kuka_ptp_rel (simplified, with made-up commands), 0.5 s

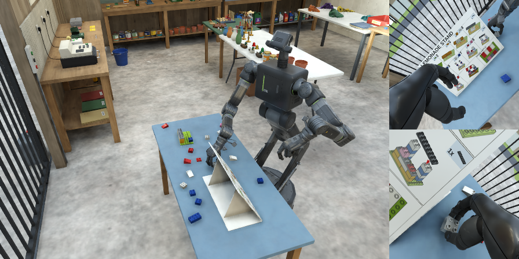R joints 36 4 -48 75 -1 -72 51, 540 -11 38, 0 0 -100, 100 -6 0, 25, tips 15 25 124, 23 66 126, 6 66 125, -10 40 59, -21 40 53. L joints 24 63 7 102 83 -90 -21, 423 424 312, 0 0 -100, -82 57 0, 47, tips 15 -15 124, 24 -78 125, 7 -77 125, -10 -40 66, -21 -39 59. Torso joints 336. Base. Camera 1476 1058 1260, -49 -67 -56, -79 61 -3

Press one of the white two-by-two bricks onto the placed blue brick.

R: PTP_REL {A1 0.03, A2 20.99, A3 4.98, A4 18.10, A5 28.16, A6 3.70, A7 -28.57}
R: GRIP(10.8)
R: SET_ring({ring_x -0.9, ring_y 1.0, ring_z -1.3})
R: SET_little({little_x -0.4, little_y 1.1, little_z -1.1})
L: PTP_REL {A1 0.08, A2 0.03, A3 0.00, A4 -0.01, A5 0.05, A6 -0.05, A7 0.02}
L: GRIP(47.5)
